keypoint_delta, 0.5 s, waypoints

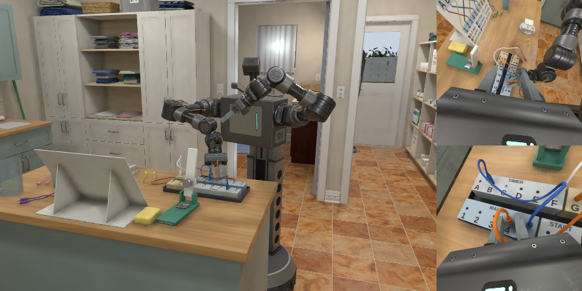R -5 568 1595, 9 71 -70, -99 -1 -13, 22. L 29 275 1543, -73 66 18, 24 0 97, 50. Base. Camera 631, 0 25 97, 100 0 0

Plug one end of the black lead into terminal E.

R500474506 L500500500 B500500500
